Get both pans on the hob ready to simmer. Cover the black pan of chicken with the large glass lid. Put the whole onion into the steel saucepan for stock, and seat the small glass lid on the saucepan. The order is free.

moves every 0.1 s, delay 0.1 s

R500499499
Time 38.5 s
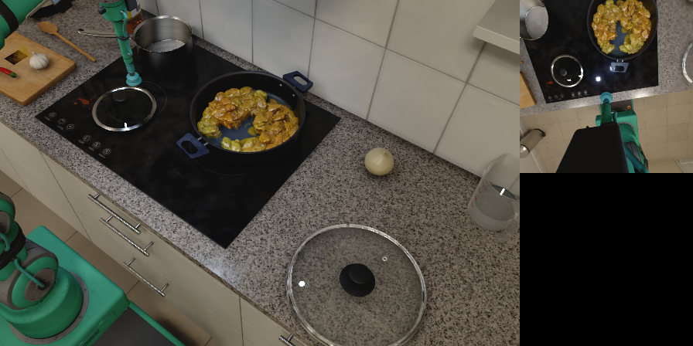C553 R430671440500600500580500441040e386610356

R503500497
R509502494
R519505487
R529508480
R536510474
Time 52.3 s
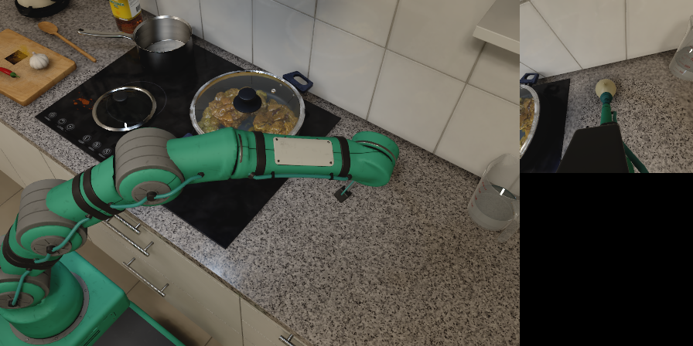C553 R569722426528576558582512445040e454647362

hold
R499499500
hold
R499501501501500500460
R500504503
R503509507
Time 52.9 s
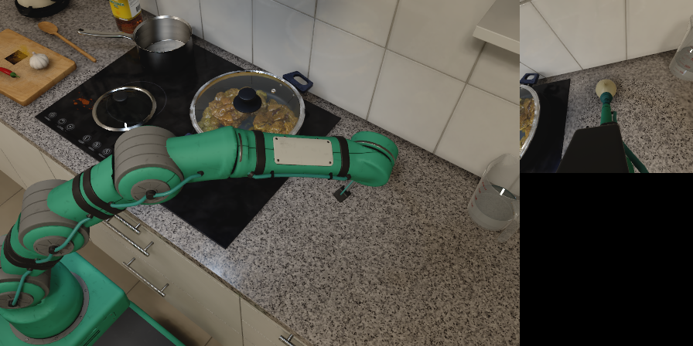C553 R569723426529576559582512445040e454646362

R505514512
R504515513
R503511510
R503507506500500499500
R502506504
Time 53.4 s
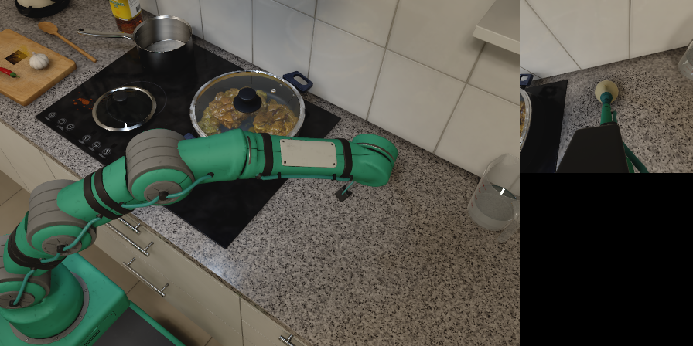C553 R571730431528576559582512445000e458651365

R501503503
hold
hold
hold
hold
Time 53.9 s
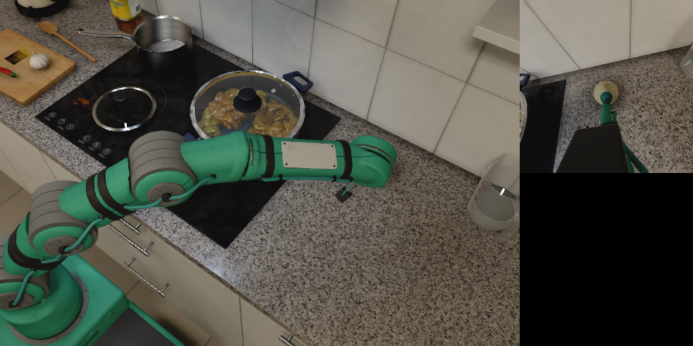C553 R572731432529575559582512445000e459652366

R501500502
hold
R502500502
R502500502
hold
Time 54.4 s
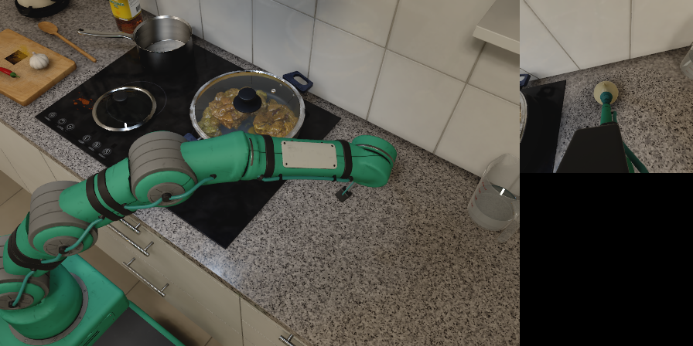C553 R572731433529575559582512445000e459653366

hold
R499495502
R497489504
R493478507
R489469509
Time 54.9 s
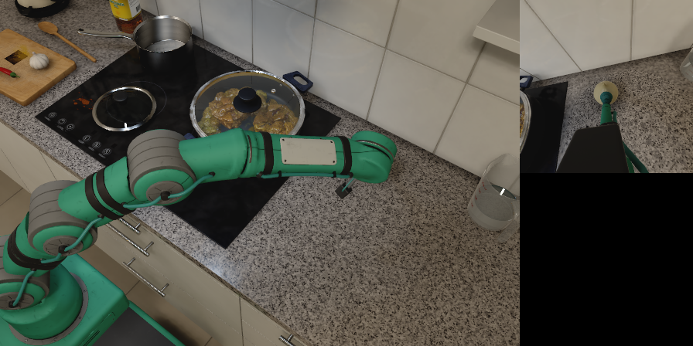C553 R571728434529575559582512445000e458652366

R483461514
R476460519
R470463524
R466468527
R463475530
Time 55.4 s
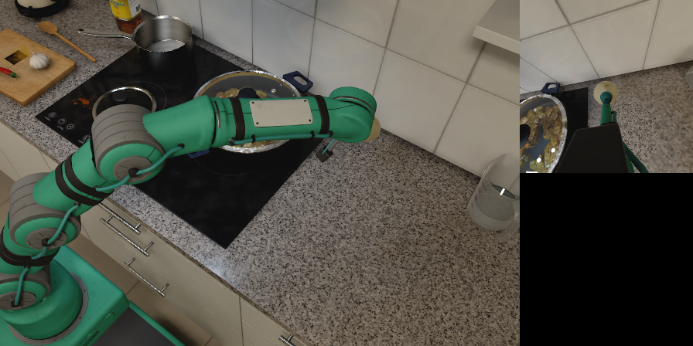C553 R558708443530575559582511444000e447640368

R461480531
R459485532
R458488533
R458492534
R458495534
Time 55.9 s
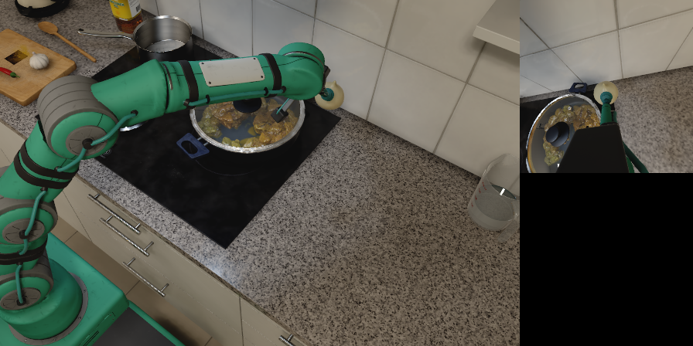C553 R536699460530575559582511444000e430629372

R458497534
R458498534
R458500533
R458501533
R458500534
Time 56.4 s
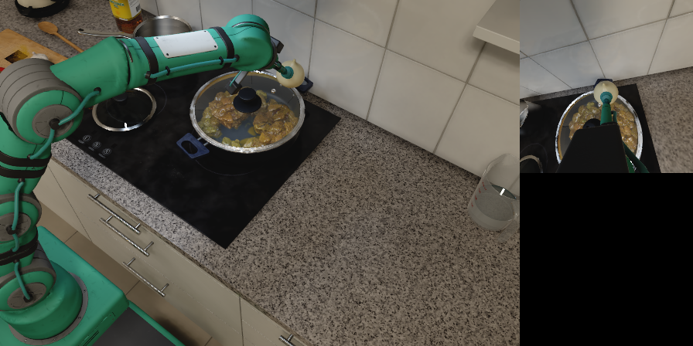C553 R512698479530575559582511444000e417623375

R457499534
R457499533
R458499534
R458500534500499501500
R458501534
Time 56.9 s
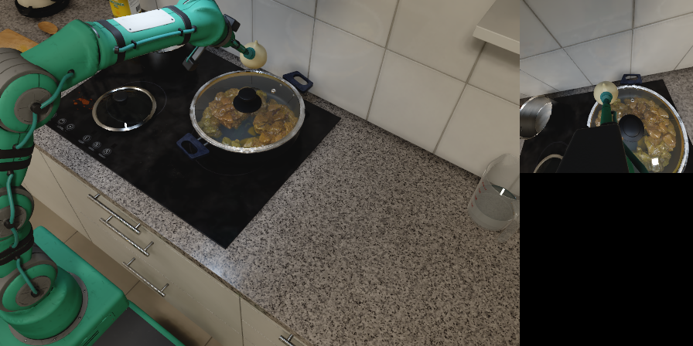C553 R488698497529575559582511444000e407621379

R458500533
R457499533
R457499534
R458500534
R458500534
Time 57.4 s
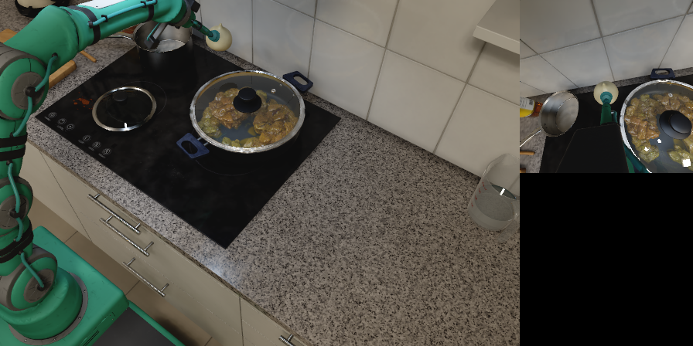C553 R464698515529575559582511445000e401622385

R457500533
R458499534
R458501534
R458501533
R459501532
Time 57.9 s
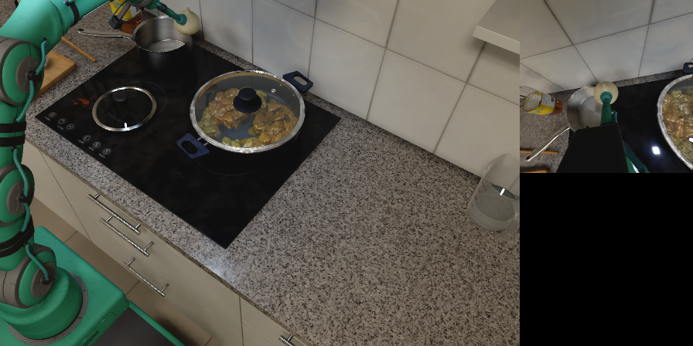C553 R440698533529576558582511445000e395626396

R464502529
R471506524
R482507515
R491507508
R497504503
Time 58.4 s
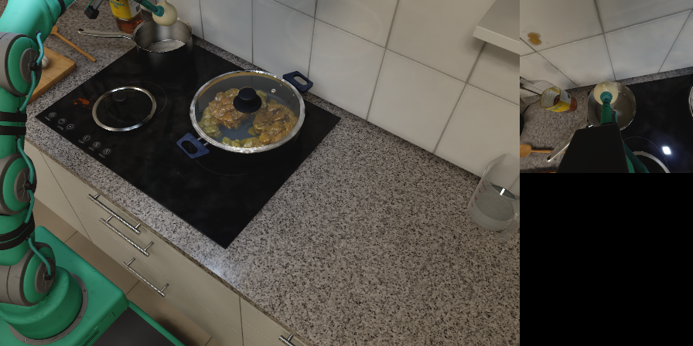C553 R424701545529575559582511445000e389631406

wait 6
R501500500
hold
hold
hold
R501504501
